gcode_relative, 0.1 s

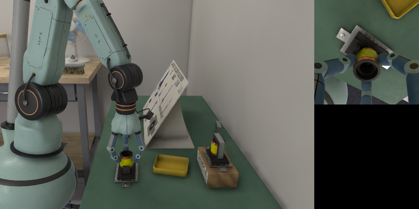R 149 -228 68, -1 0 -100, -40 -91 0, 38, tips 0 -26 146, 23 14 146, -24 13 146. Base. Camera -166 -859 501, 52 78 -35, 83 -55 3

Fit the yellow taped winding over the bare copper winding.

G91 G1 X0.0 Y-0.1 Z-2.4 A0.0 B0.0 C0.0 S23.2
